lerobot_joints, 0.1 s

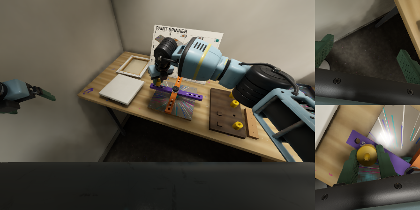R joints 105 10 -84 70 -110 77 37, 624 -3 111, 30 13 -94, 39 -92 0, 30. L joints 85 92 -55 130 72 -87 -111, 404 461 191, 38 22 -90, 51 -86 0, 110. Torso joints 449. Base. Head 0 53. Camera 163 0 504, 60 0 -80, 0 -100 0
{"right_j1.pos": 104.7, "right_j2.pos": 10.0, "right_j3.pos": -83.5, "right_j4.pos": 70.2, "right_j5.pos": -109.5, "right_j6.pos": 77.1, "right_j7.pos": 37.5, "right_grip.pos": 27, "left_j1.pos": 85.4, "left_j2.pos": 91.7, "left_j3.pos": -55.3, "left_j4.pos": 130.5, "left_j5.pos": 72.0, "left_j6.pos": -86.7, "left_j7.pos": -110.8, "left_grip.pos": 100, "t1.pos": 448.5, "forward.pos": 0.0, "left.pos": 0.0, "turn_left.pos": 0.0, "pan.pos": 0.0, "tilt.pos": 52.9}

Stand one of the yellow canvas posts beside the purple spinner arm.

{"right_j1.pos": 104.2, "right_j2.pos": 9.0, "right_j3.pos": -83.7, "right_j4.pos": 67.9, "right_j5.pos": -109.8, "right_j6.pos": 76.2, "right_j7.pos": 36.4, "right_grip.pos": 1, "left_j1.pos": 85.4, "left_j2.pos": 91.7, "left_j3.pos": -55.3, "left_j4.pos": 130.5, "left_j5.pos": 72.0, "left_j6.pos": -86.7, "left_j7.pos": -110.7, "left_grip.pos": 100, "t1.pos": 448.5, "forward.pos": 0.0, "left.pos": 0.0, "turn_left.pos": 0.0, "pan.pos": 0.0, "tilt.pos": 52.9}
